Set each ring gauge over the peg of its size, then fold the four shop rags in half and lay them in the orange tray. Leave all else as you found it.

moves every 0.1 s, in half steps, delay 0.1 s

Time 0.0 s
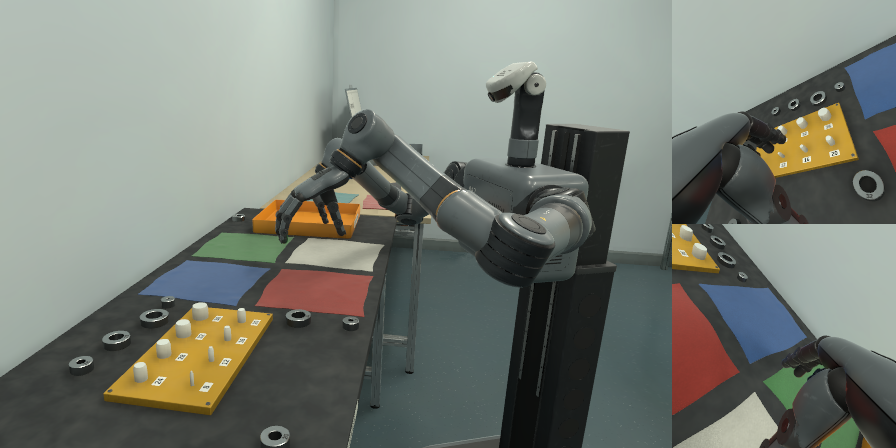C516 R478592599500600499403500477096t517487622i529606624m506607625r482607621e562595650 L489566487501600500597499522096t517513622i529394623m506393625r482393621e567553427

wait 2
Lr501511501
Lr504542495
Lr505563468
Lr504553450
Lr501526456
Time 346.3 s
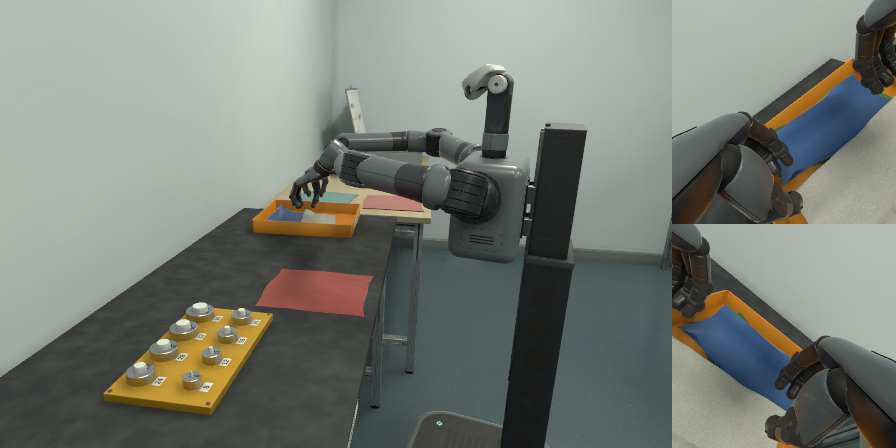C516 R481599716499600491400499502029t517524623i526570625m506570625r485570621e591545697 L476599674502600508597500477029t517476624i526430625m506430625r485430621e515549573

R525530499500502485500 L537530500496498487500
R525528501502504485500 L537528500496498487500
R525532501502502485500 L537530500494498485500
R521532502500502485500 L531534500494498487500
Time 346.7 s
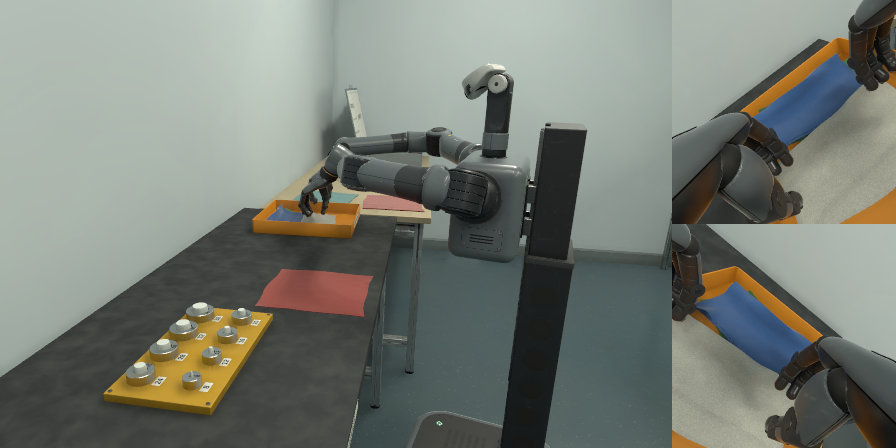C516 R486606717510599492401510505029t517524623i526570625m506570625r485570621e592545697 L484606674512599506597490479029t517476624i526430625m506430625r485430621e516551574

R517536502501502487500 L527536499497498488500
R512538499 L518538499
R508538498 L510538499
R506530498 L504530499
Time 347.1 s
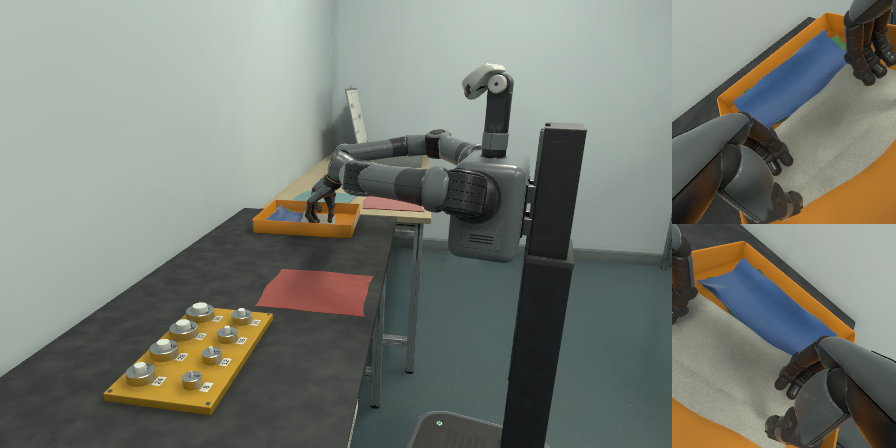C516 R490615717517598492402517506029t517524623i526570625m506570625r485570621e591548697 L490615674518598503597483480029t517476624i526430625m506430625r485430621e517556575

R502520499 L502522499e501506502
R500510500 Le501496502
hold
hold
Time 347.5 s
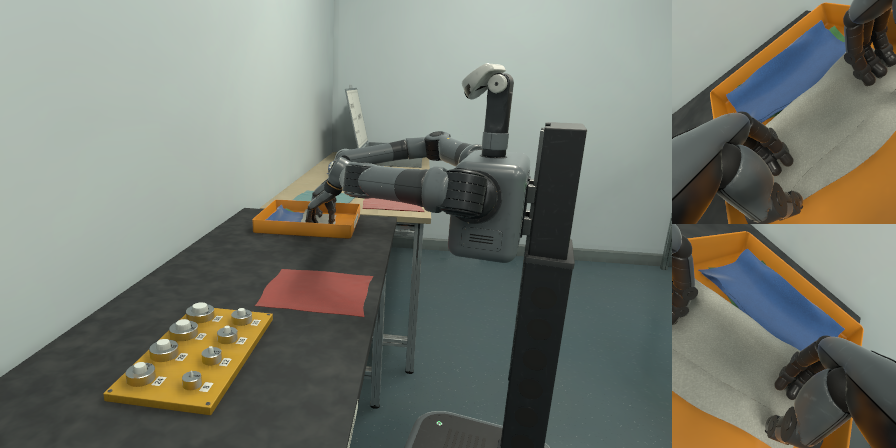C516 R490617717517598492402517506029t517524623i526570625m506570625r485570621e591548697 L490617674518598503597483480029t517476624i526430625m506430625r485430621e517556576

hold
R504500499 L502500499
R508500498 L504500499m500499500
R512500499 L506500498
R514500498m500501499 L508500498
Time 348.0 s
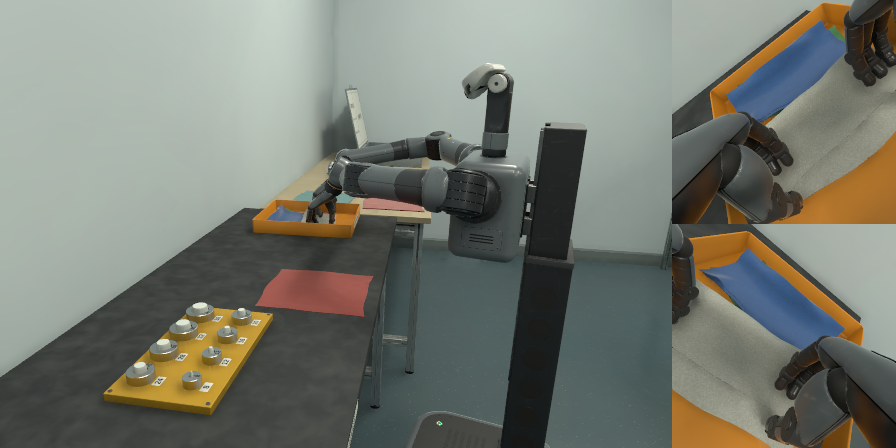C516 R492617717517598492402517506029t517524623i526570625m506570625r485570621e593548698 L490617673518598504597483480030t517476624i526430625m506430625r485430621e517556575

R513500496 L508500498
R513500496 L508500498
R514500498 L506500498
R512500497m500500501 L506500498
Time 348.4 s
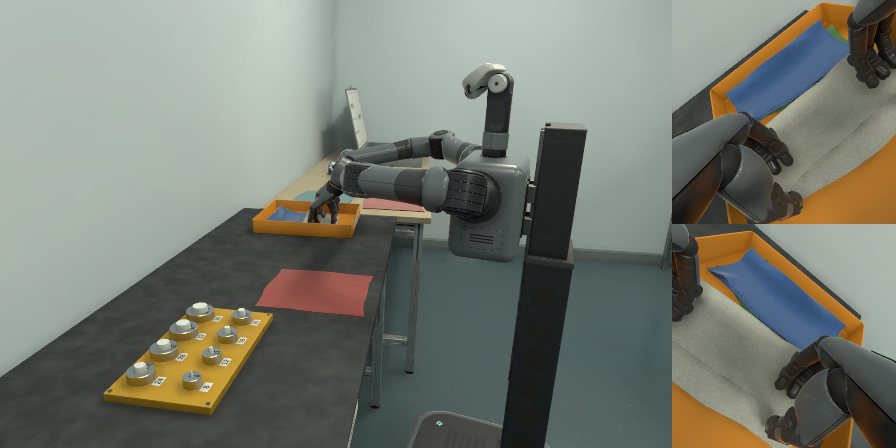C516 R495618716516598492402517506030t517524623i526570625m506570624r485570621e596547699 L492617673518598503597483480030t517476624i526430625m506430625r485430621e516556575

R510498497 L506500498
R506498498 L504500499
R504500499 L502500499
Rm500499500
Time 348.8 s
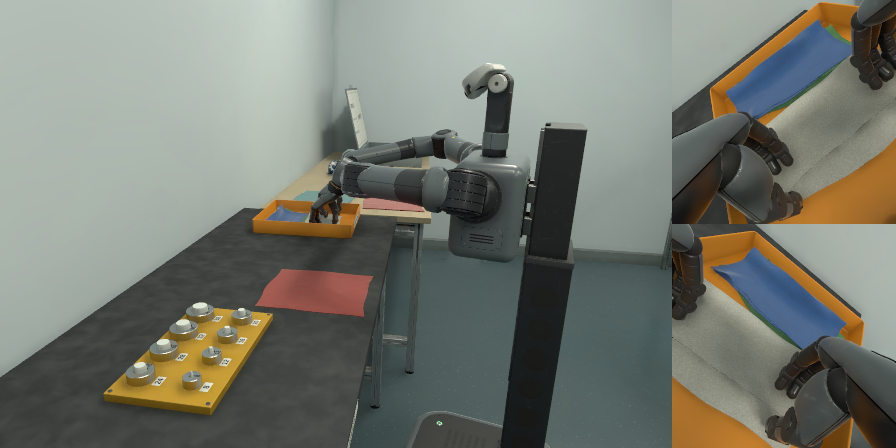C516 R496617716516598492402517506030t517524623i526570625m506571625r485570621e598547699 L493617673518598504597483480030t517476624i526430625m506430625r485430621e516556575

hold
Lm500501500
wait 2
R506500498 L502500499
R512500499 L504500499
R516500498 L504500499
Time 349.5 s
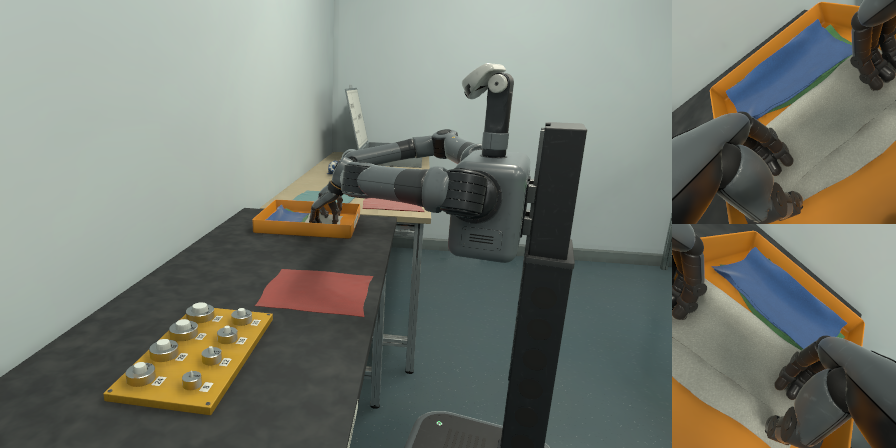C516 R497617715517598492402517506029t517524623i526570625m506570625r485570621e599547699 L493617673518598503597483480029t517476624i526430625m506430624r485430621e516556574

R516500498m500501500 L504500499m500499500
R510500497
hold
hold
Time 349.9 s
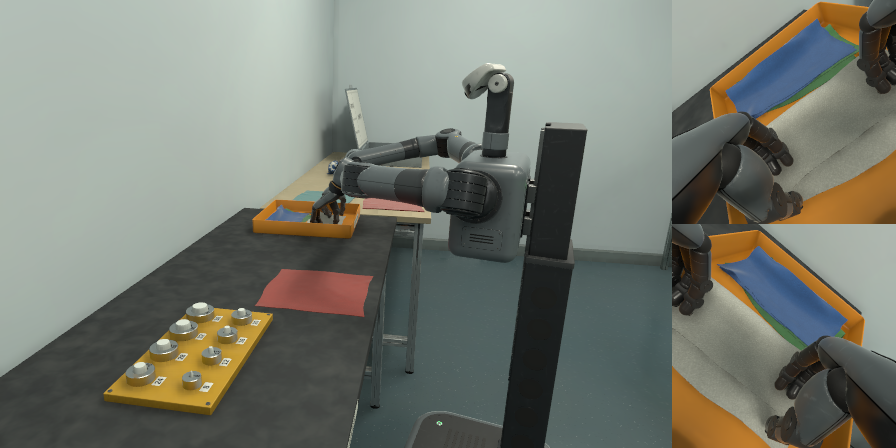C516 R500617715516598492402517506030t517524623i526570625m506570625r485570621e601546700 L494617673518598503597483480030t517476624i526430625m506430624r485430621e516556574

R500500500
R500498500 L500498500
R500488500 L500488500
R500478500r500501500 L500478500t500501500r500499500
R494468500 L494466502
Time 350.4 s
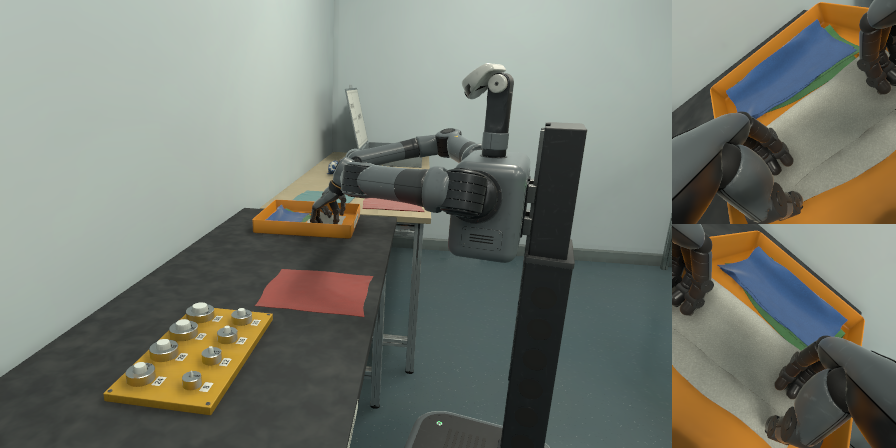C516 R500617715517598492402517506030t517524623i526570625m506570625r485570621e601546700 L494617673518598503597483480030t517476624i526430625m506430624r485430621e516556574

R485464500501500504500t500498500i500502500m500502500r500502500 L486462502501500504500t500502500i500498500m500498500r500498500
R472474504501502510500e489492497 L472476504503500510500
R462492506500502515500t500497500i500503500m500502500r500502500 L460494507502502514500t500502500i500497500m500498500r500498500
R456502506500502516500m500502500r500502500 L455502508502502516500t500502500m500498500r500498500
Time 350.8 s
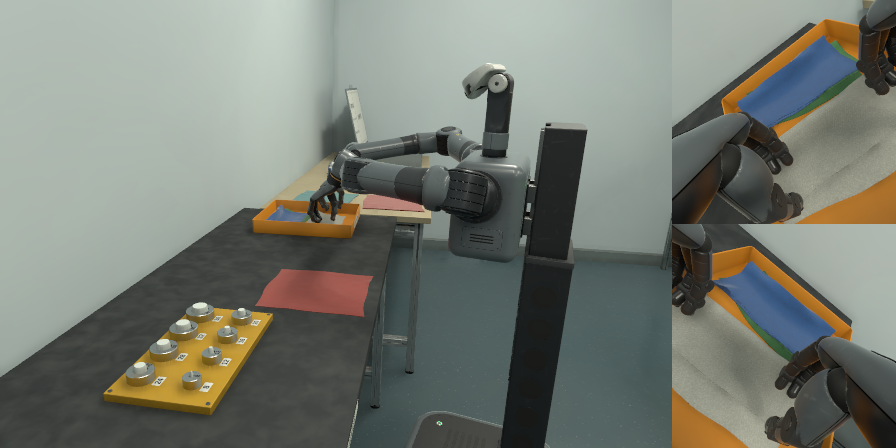C516 R497610716513599492401513506032t517523623i526571625m506572625r485572621e600544699 L491610673515599504597486480033t517478624i526429625m506428624r485428621e516553574

R456506506500502516500t500497500i500502500m500502500r500503500 L455502510504502515500t500503500i500498500m500498500r500498500
R458504505502502514500i500502500 L458504507504500515500i500498500m500498500r500498500
R464502506502502514500m500502500 L462504506504500513500t500502500i500498500m500498500r500498500
R472502504501500512500m500501500 L470502504503502510500
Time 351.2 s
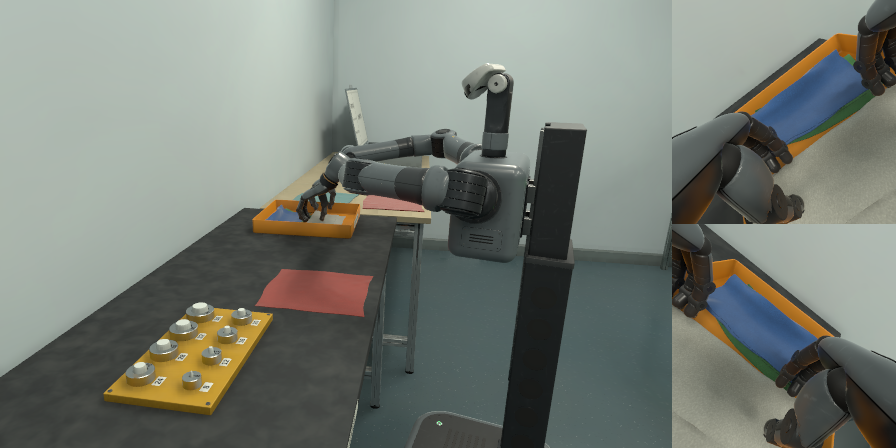C516 R487611717502600493400502508037t516520623i526574625m506574625r485574621e596547699 L480611675503600506598498479038t516480624i526426625m506426625r485426621e517555576

R480502501500500508500 L480502503502502508500
R490500501 L490500503
hold
R500498500
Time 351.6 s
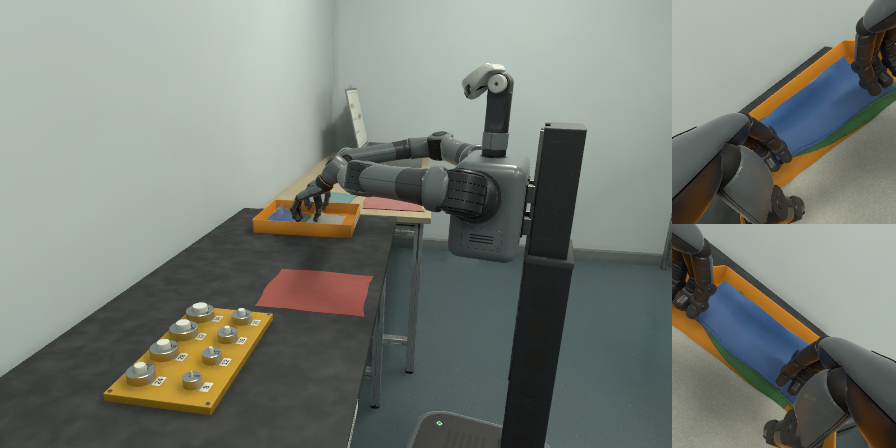C516 R482611718496600493400496508039t516519623i526575625m506575625r485575621e594549698 L475611676498600508597504478040t516481624i526425625m506425625r485425621e518556577

hold
R500502500 L499502498
R502514499 L501514498
R504526499 L506528498e501506502
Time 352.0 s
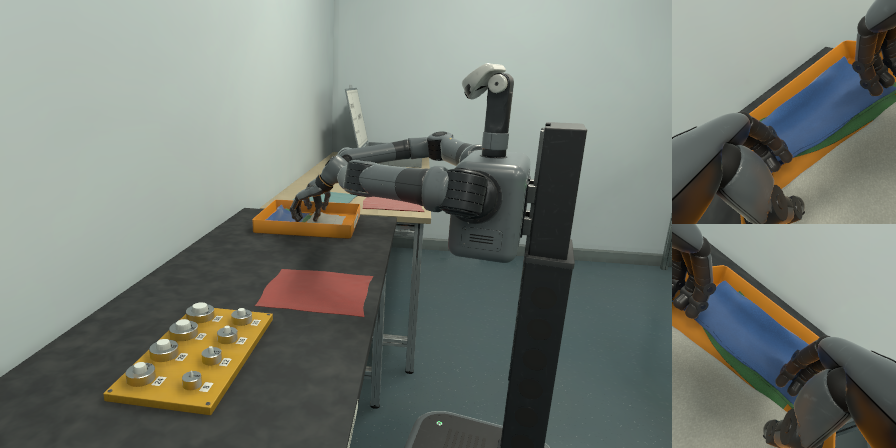C516 R482612718496600493400496508039t516519623i526575625m506575625r485575621e594549698 L475611676498600508597504478040t516481624i526425625m506425625r485425621e518556577

R504532499 L508534500
R504532499 L506530500
R502520499 L502520499
hold
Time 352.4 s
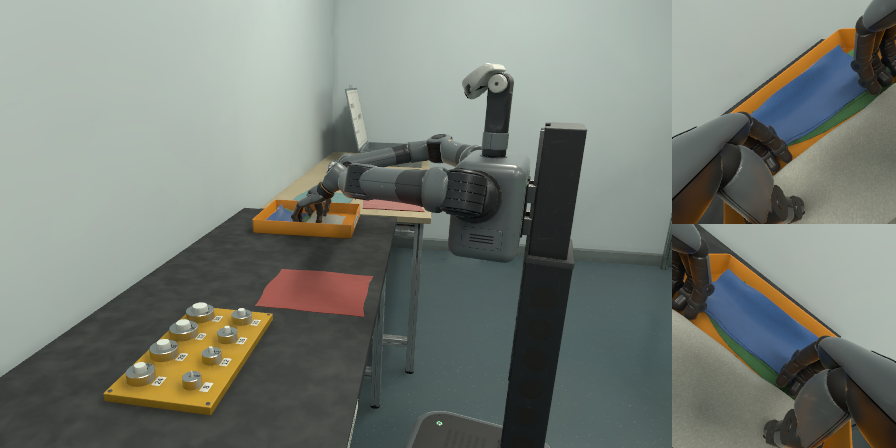C516 R483618718496600493400496508039t516519623i526575625m506575625r485575621e594551698 L477618676498600508597504478040t516481624i526425625m506425625r485425621e518558577

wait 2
Rt501499500
L502500499
Rt500501500r500497499 Lt500498500i500502500m500502500r500502500
Rt500507499i500496499m500498499r501494499 L498500499t501495500i500503500m500501500r501506500
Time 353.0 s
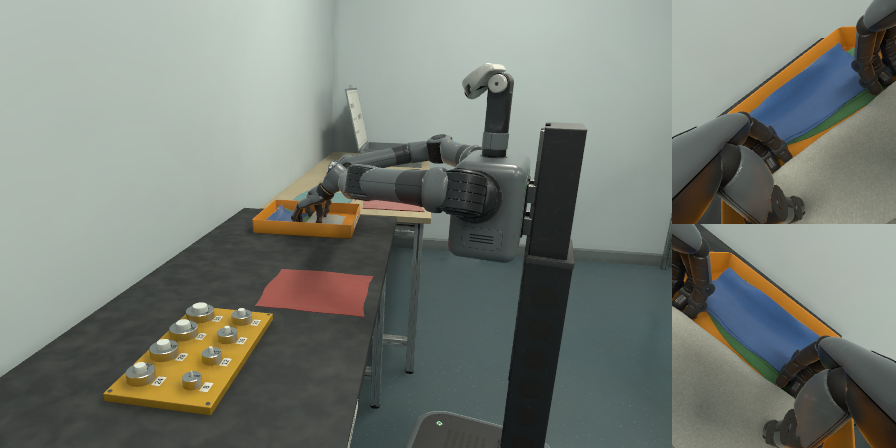C516 R483618718496600493400496508040t517519623i526575625m506575625r485575621e593551698 L477618676498600508597504478040t516481623i526425625m506425625r485425621e518559577

R498500501t501513498i499493499m500496499 Lt500498500i500502500m500502500r500502500
Rt501516497i499491499m500495499 Lt500496500i500503500r500505500
Rt501511498r500498500 Lt500493499i500504499m500503500r500504500
Rt500504500m500497500r500497500 L500500500t500495499
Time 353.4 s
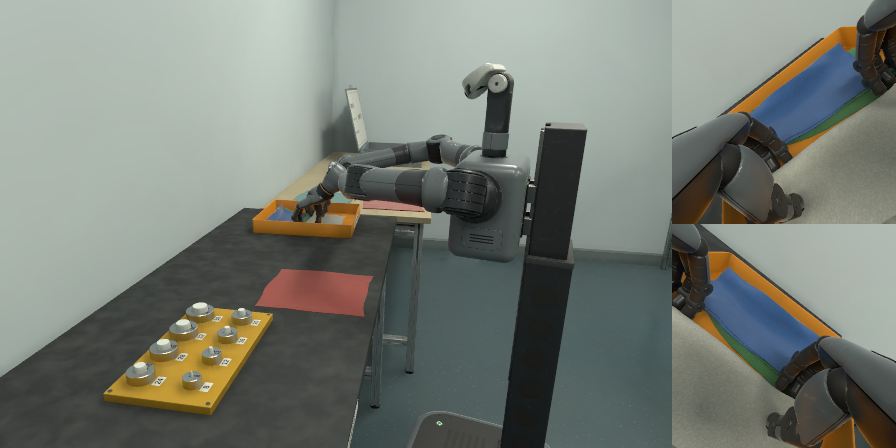C516 R482618718496600493400496508024t518529622i525568624m506572624r485569621e593551698 L476618676498600508597504478035t517478624i526428625m506427624r485429621e518559577

Rt500499501m500497500r500496500 Lt501491498i500505499m500503499r500503500
Rt499496501r500496500 L500500500m500503500r500502500
R498498501r500496500 L498500501t501493499i500504500r500502500
Rt500497501i500501501 Lt501490498i500506499m500504499r500502500
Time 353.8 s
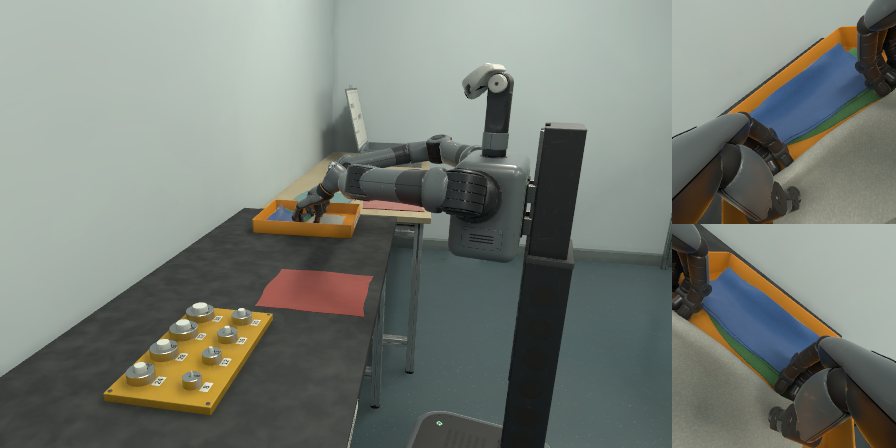C516 R482618718496600493400496508017t518533622i525565624m506568624r486565621e593551698 L476618676498600508597504478022t517469622i525433624m506430624r486433621e518559577

R498500499t500498501m500500501 Lt500493498m500504499r500503500
Rt500496502i500503501m500501501r500503500 Lt500497500r500503500
Rt500498501i500501500r500501500 L499500498i500502500m500502500r500503500
R500500500t500505499i500497499m500499499r500499500 L498498499
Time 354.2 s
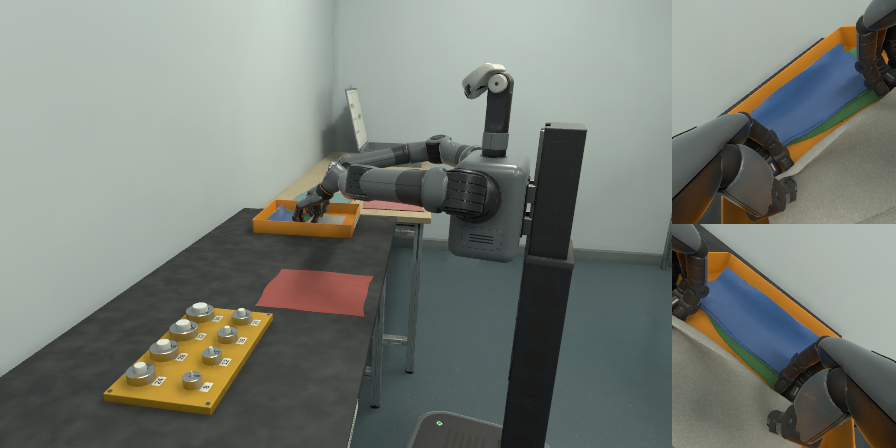C516 R482618718496600493400496508023t517528623i525567625m506568624r486564621e593552698 L476618676498600508597504478009t518462621i525438623m506434623r486437621e518559577

R498500501t501514496i499492498m500496499r500497500 Lt500494498i500504499m500503499r500502500
Rt502520493i499488497m500494498 L498500501t500493498i500505499m500504500r500502500
Rt500496501i500502501m500500501r500501500 Lt500495499i500503500r500502500
R500498500t500498502i500502501m500500501r500499500 Lt500500501r500502500
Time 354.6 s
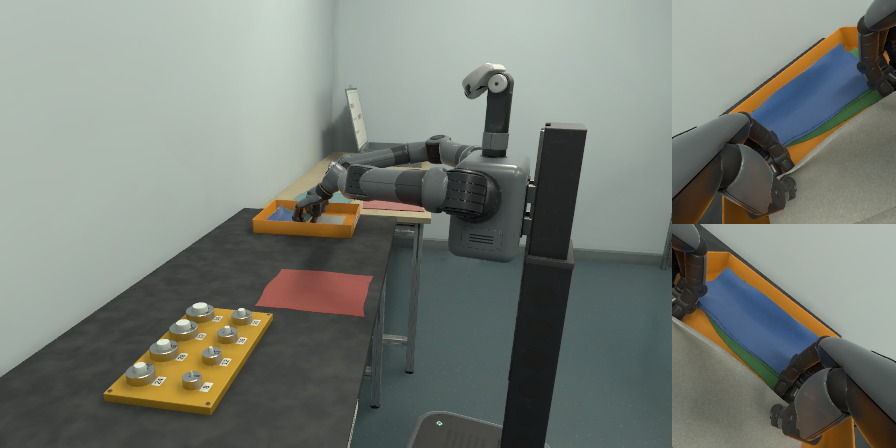C516 R481618718496600493400496508002t518542619i525558622m506564623r486562621e592552698 L476618676498600508597504478002t518458620i525442623m506438623r486439621e518559577

Rt500503500i500499500m500499500 Lt500503501r500503500
Rt500510497i500494498m500497499r500498500 Lt500504501i500500501r500503500
Rt499494502i500500501m500498501r500500501 Lt500504502
R498500501t499494502i500503501m500501500r500498500 Lt499504502i500498501m500500501r500500499
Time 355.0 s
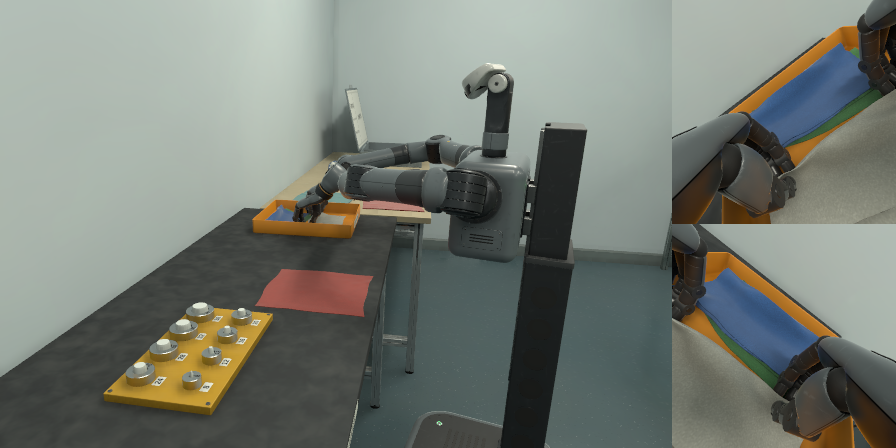C516 R481618718496600493400496508002t518542620i525559623m506563624r486561621e592552698 L476618676498600508597504478003t518460621i525442623m506439623r486442621e518559577

Rt500499501i500501501m500499500 L498498501t499505502i500498501r500497500
Rt501507498i500497499m500498499r500497500 Lt499505501i500497500r500495500
Rt500506499m500498500 Li500498500
Rt500502500i500499500 Lt500501500i500501500r500501500
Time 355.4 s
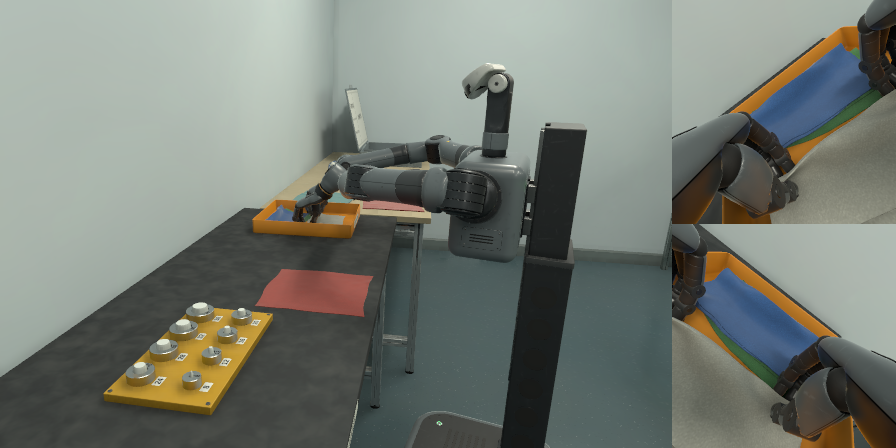C516 R481618718496600493400496508005t518540622i525560624m506562624r486560621e592552698 L475618676498600508597504478010t517466623i525440625m506439624r486440621e518559577

Rt500504499i500497500m500498500r500499500 L499500498t500498500i500501500r500505500
R498500499t501507497i500496499m500497499r500498500 Lt501492498i500504499m500502499
Rt501506498 Lt501487497i500506498m500503499r500504500
Rt500504499i500497499r500498500 L498500501t501488496i500506498m500503499
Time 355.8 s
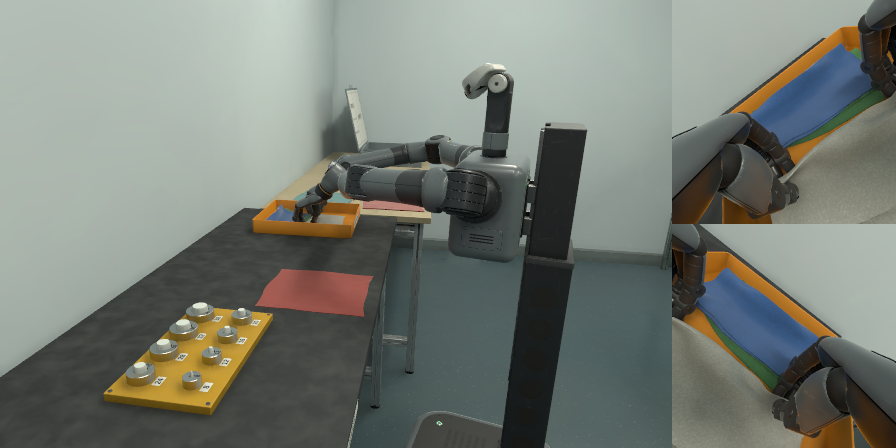C516 R481618718496600493400496508000t518543621i525558624m506560624r486558621e592552698 L475618676498600508597504478009t517465623i525440624m506439624r486442621e518559577

Rt500502499i500498499m500499500 Lt501493498
Rt501508497i500495498m500498499 Lt502488495i499508497m500504498r500501500
Rt501512495i499492497m500496499 Lt502488495
R498500501t502517493i499490496m500495498 L498500499t502484493i499510496m500505498r500501500
Rt502517492i499489496 Lt502483492i499511496
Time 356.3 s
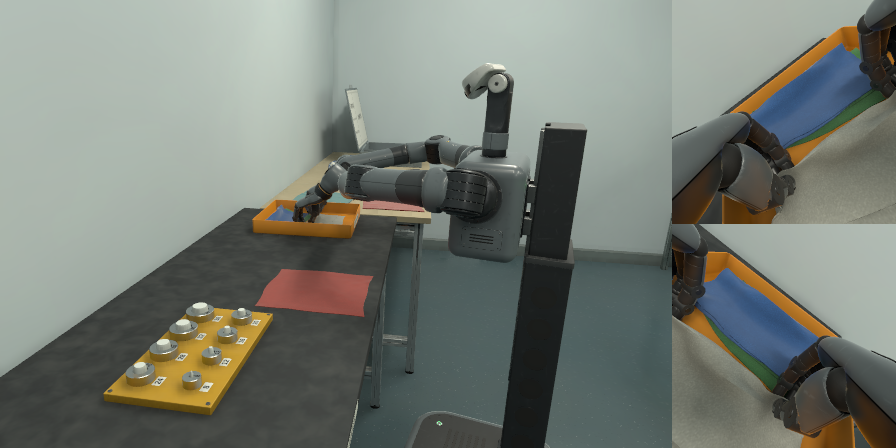C516 R481618718496600493400496508000t518543621i525558623m506560624r487556621e592552698 L475618676498600508597504478000t517457621i524443623m506442623r487445621e518559577

R498500501t502518492m500495498 Lm500505499
Ri499488496 Lr500501500
Rm500494498 Li499512496
Rr500499500 Lt503483492m500505498r500501500
Lr500501500
Lt503482492i499512495m500505498
R502494499t502518492 L502494499r500501500
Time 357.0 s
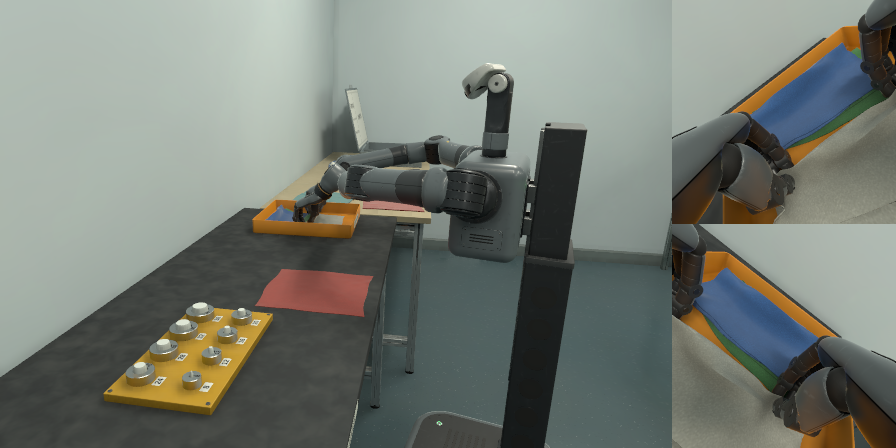C516 R480618718496600493400496508000t518544621i525558624m506559624r487555621e591552698 L475618676498600508597504478000t517457621i524444624m506443623r487446621e518559577

R504486499 L504486499i499513495
R506476498i499487495e511484501 L506476500
R510468497t502519491e513480503 L508470500
R512464497e515476502 L510464499m500506498
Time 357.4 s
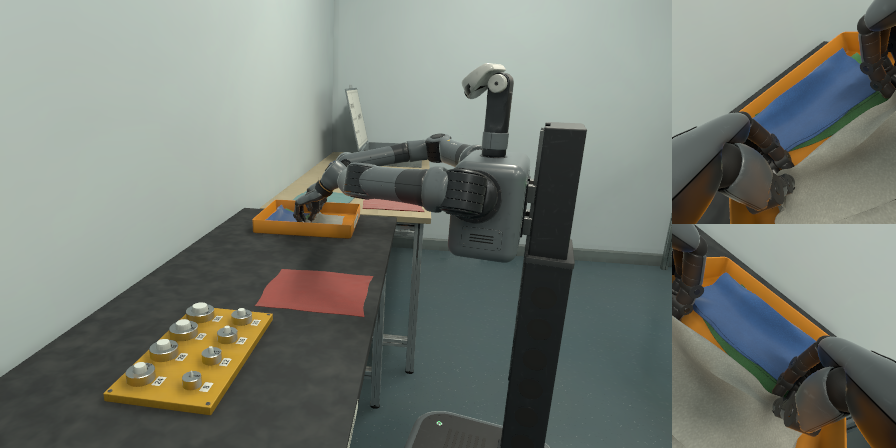C516 R481615718496600493400496508000t518544621i525559624m506559624r487555621e592550698 L476615676498600508597504478000t517457621i524444624m506443624r487447621e518557577

R513466496e518484503 L512464497
R517468495e522484504 L516468498
R522470496 L518470497t503481492r500501500
R524470496 L522470496
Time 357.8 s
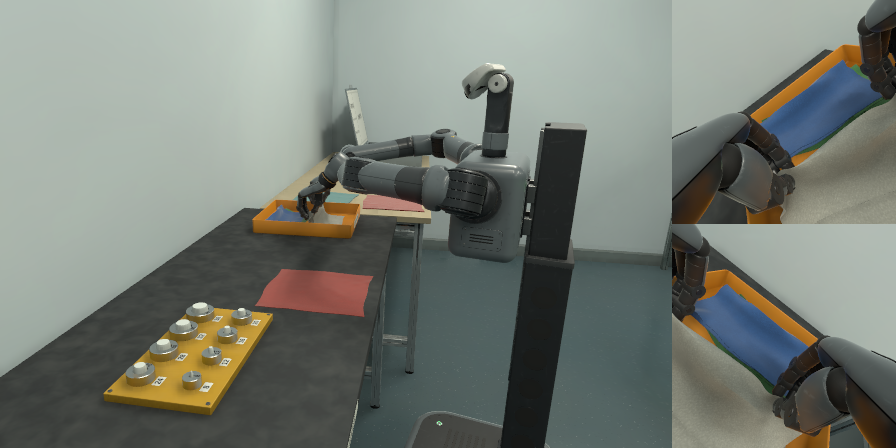C516 R485608717496600493400496508000t517544621i525559624m506559624r487555621e597546699 L479608676498600508597504478000t517457621i524444624m506444624r487447621e517554575

R526474495 L526472495
R528476494 L526476495t503481491m500506497
R529478494 L528478494i499514494
R531482493 L531482493e496480495
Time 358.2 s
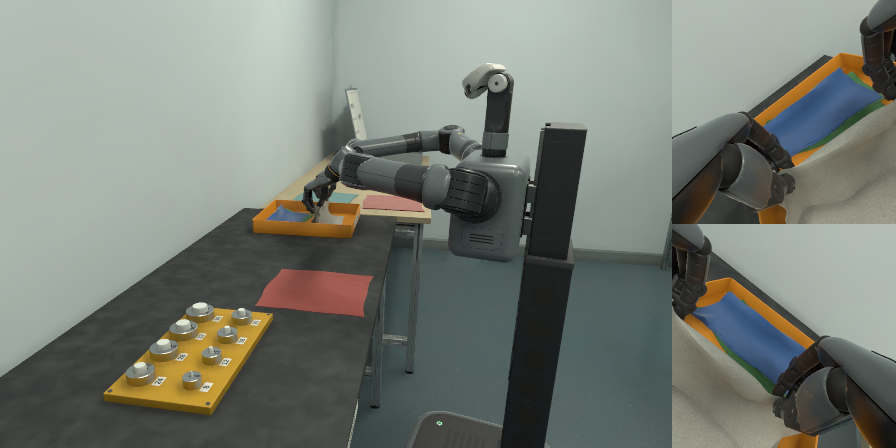C516 R491602716495600493400496508000t517544621i525558624m506559624r487555621e605542700 L485601675498600508597504478000t517457622i524443624m506444624r487448621e515550573

R534484495 L531486493
R534488495 L531490493
R531492493 L532490495
R526494495 L524492496
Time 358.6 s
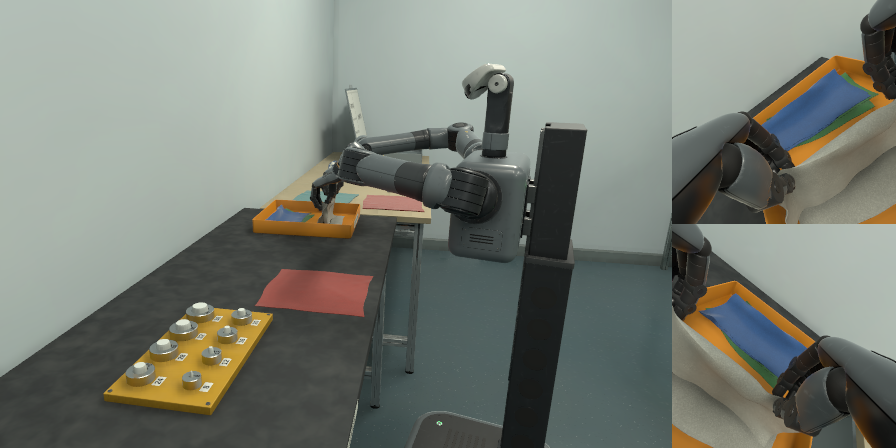C516 R498599715495600493400496508000t517544621i525558624m506559624r487555621e611541700 L491599673498600508597504478000t517456621i524443624m506444624r487448621e514547572

R518496497 L518496497
R510498497 L510498497
R503498497 L504498499
hold
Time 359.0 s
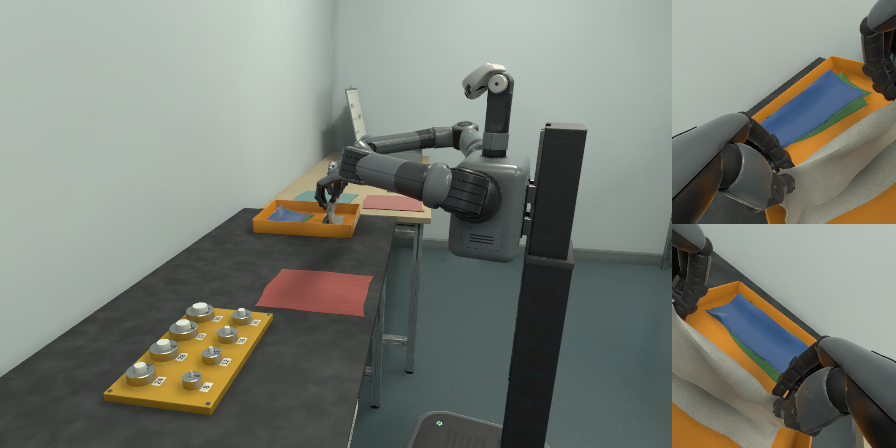C516 R501598714496600493400496508000t517544621i525558624m506559624r487555621e615540700 L494598673498600508597504478000t517456621i524443624m506444624r487448621e514546571

R500500500
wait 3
R502494499 L502500499
R506488498 L504500499
R510484497 L508500498
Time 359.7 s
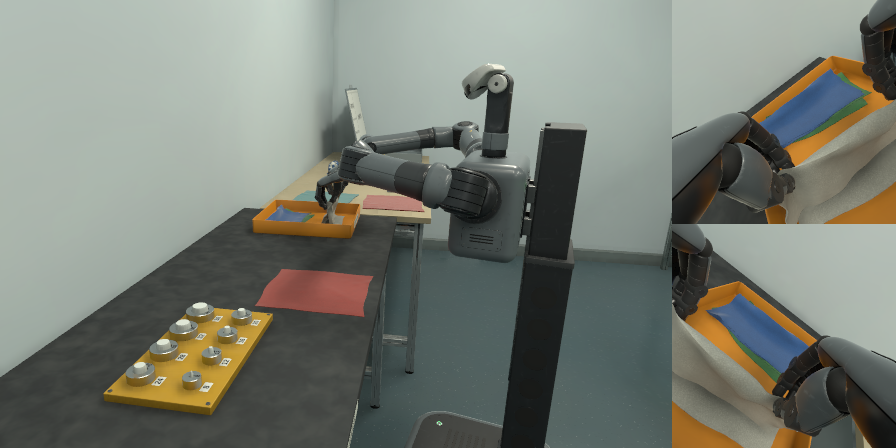C516 R501598714496600493400496508000t517544621i525558624m506559624r487555621e615539700 L494598673498600508597504478000t517456621i524443624m506444624r487448621e514546571

R513486496 L512500497
R517490495 L513500496
R520496497 L516500498
R522500496 L516500498
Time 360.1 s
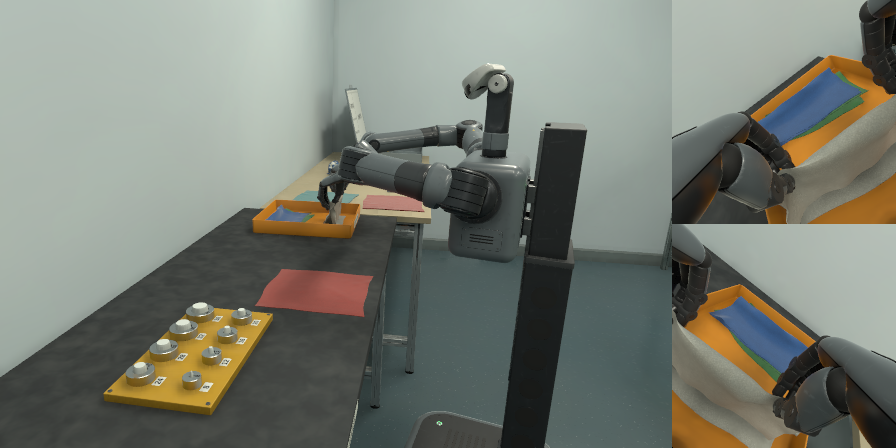C516 R505595714495600493400496508000t517544621i525558624m506559624r487555621e618538699 L497598672498600508597504478000t517456621i524443624m506444624r487448621e514546571

R522500496 L516502498
R522498496 L513502496
R520500497 L513500496
R514500498 L512500497
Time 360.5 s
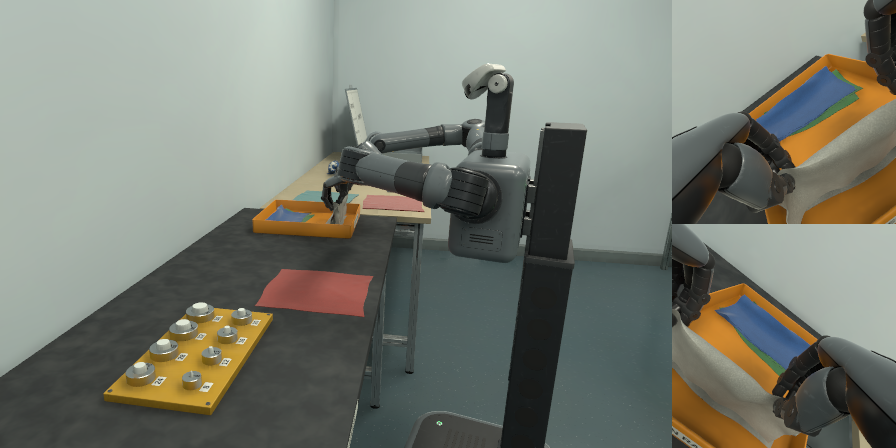C516 R509595713495600493400496508000t517544621i525558624m506559624r487555621e623537699 L500599672498600508597504478000t517456621i524443624m506444624r487448621e514546571

R510500499 L508500498
hold
hold
R499500498
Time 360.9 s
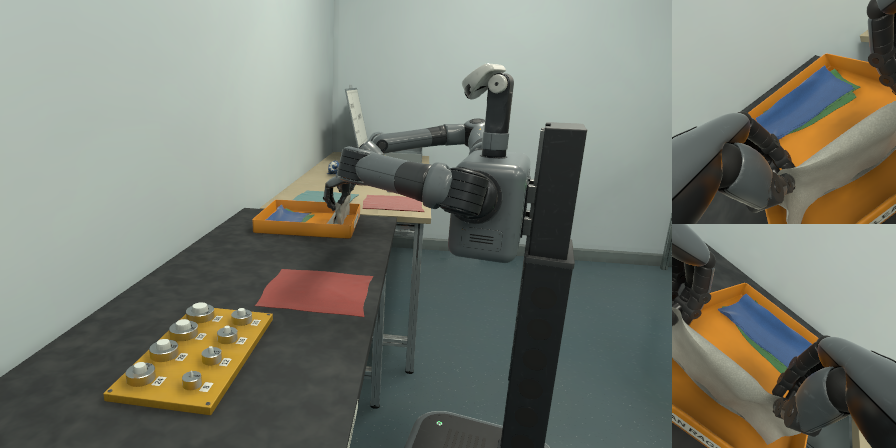C516 R511595713495600493400496508000t517544621i525558624m506559624r487555621e625537698 L501599672498600508597504478000t517456621i524443624m506444624r487448621e514546571

hold
hold
hold
hold
